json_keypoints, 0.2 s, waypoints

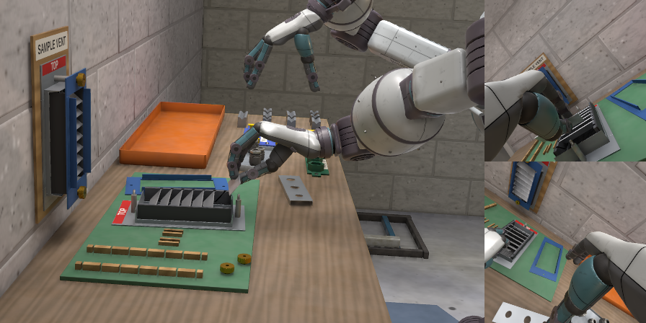R 700 -17 258, 0 0 -100, 100 0 0, 119, tips 21 -14 152, 30 130 154, 6 130 155. L 783 185 101, 67 10 -74, -74 -2 -67, 0, tips 21 -48 153, 30 -66 154, 6 -67 154. Base. Camera 757 1595 512, 1 -96 -26, -100 -3 5
{"right": {"points": [700.4, -17.1, 378.4, 630.8, -17.2, 258.4, 769.8, -17.2, 258.3], "thumb": [21.3, -13.5, 151.9], "index": [30.0, 129.6, 153.6], "middle": [5.7, 130.3, 154.5]}, "left": {"points": [703.2, 172.5, 189.3, 775.7, 184.7, 93.9, 790.5, 185.1, 107.3], "thumb": [21.5, -48.4, 152.8], "index": [29.7, -65.8, 154.4], "middle": [6.3, -66.8, 154.2]}, "base": [0.0, 0.0, 0.000]}

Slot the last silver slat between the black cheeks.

{"right": {"points": [700.2, -16.6, 378.4, 630.7, -16.6, 258.4, 769.7, -16.6, 258.4]}, "left": {"points": [700.6, 162.3, 172.8, 774.8, 175.8, 78.9, 789.7, 176.1, 92.9], "thumb": [22.4, -58.4, 149.4], "index": [29.8, -58.6, 152.3], "middle": [6.4, -63.7, 152.9]}, "base": [0.0, 0.1, 0.000]}
